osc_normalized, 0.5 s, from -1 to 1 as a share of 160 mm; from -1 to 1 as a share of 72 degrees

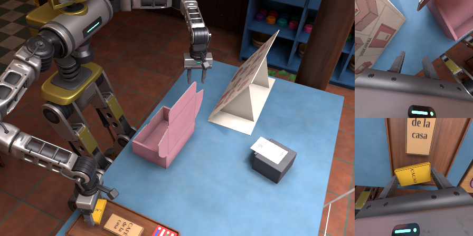R 368 -473 47, 1 -1 -100, 28 -96 1, 84. L 470 152 161, 0 0 -100, -89 -46 1, 46. Base. Camera 826 -891 1023, -28 66 -70, 92 40 1

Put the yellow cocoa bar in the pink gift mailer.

[0.054, 0.591, 0.259, -0.001, -0.004, -0.086, -0.35, 0.000, 0.000, 0.000, 0.000, 0.000, 0.000, 0.16, 0.000, 0.000, 0.000]
